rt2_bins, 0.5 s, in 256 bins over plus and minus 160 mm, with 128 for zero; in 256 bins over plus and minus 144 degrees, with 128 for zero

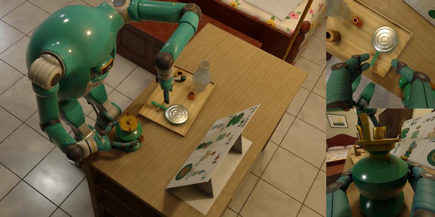R 413 -166 877, 45 89 -6, 89 -45 1, 108, tips 0 -64 146, 12 61 148, -12 60 148. L 465 57 948, 9 13 -99, 53 -85 -6, 48, tips 0 33 145, 12 -33 147, -12 -32 146. Base. Camera 951 -858 2282, -28 51 -81, 82 56 7

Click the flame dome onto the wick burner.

0 128 128 128 128 128 128 67 128 128 128 128 128 128 128 128 128 148 217 100 128 123 145 154 128 128 128 128 128 127 128 128 128 128 128 128
